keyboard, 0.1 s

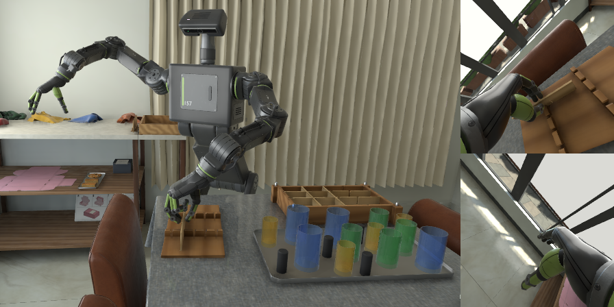R -703 213 1462, 0 100 0, -87 0 -49, 96, tips 15 -12 123, 21 106 124, 4 106 125, -13 107 122, -28 104 102. L -109 409 930, 1 100 0, 100 -1 6, 9, tips 15 -36 123, 23 -60 124, 6 -61 124, -10 -40 64, -21 -39 58. Base. Camera 1219, 1 24 97, 100 -4 0

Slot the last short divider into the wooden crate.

L> z2 index 0 -3 -1 middle 0 -3 -1 ring 0 0 -1 little 0 0 -1
